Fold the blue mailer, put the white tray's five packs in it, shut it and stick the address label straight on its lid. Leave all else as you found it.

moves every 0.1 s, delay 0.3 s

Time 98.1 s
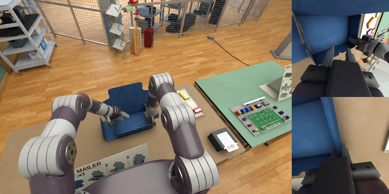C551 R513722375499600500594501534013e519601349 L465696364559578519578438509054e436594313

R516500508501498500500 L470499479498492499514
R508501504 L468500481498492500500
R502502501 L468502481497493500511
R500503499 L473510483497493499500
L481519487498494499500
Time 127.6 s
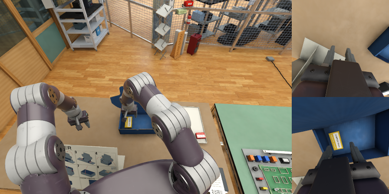C551 R479701375500599515599501489059e499587335 L406694349501600500595499532037e421579311

R566499497497520501500e539492514 Le500501500
R566499496497520500500
R567499496497520500500
R566500497497520501504
R566499497497520501500
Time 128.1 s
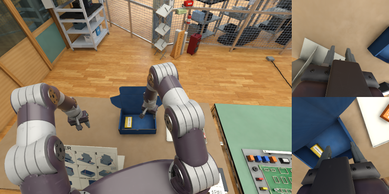C551 R512702374501600509589503455063e519582341 L406694349500600500595500532037e420580310

R566502497497520501500
R565507497497520501500
R563515496497519500504
R560522497497519500500
R547520497498515500500
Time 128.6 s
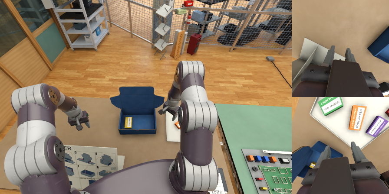C551 R546703374500600503568502427067e543583343 L406694349500600500595500532037e420580310

R524510497
R507502498
hold
hold
hold
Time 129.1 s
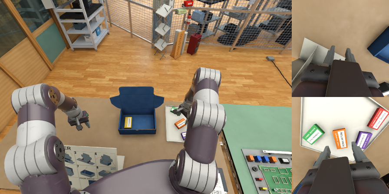C551 R564710373500600500553500415071e556591343 L405694349500600500595500532037e420580310

hold
R499500499
hold
hold
hold
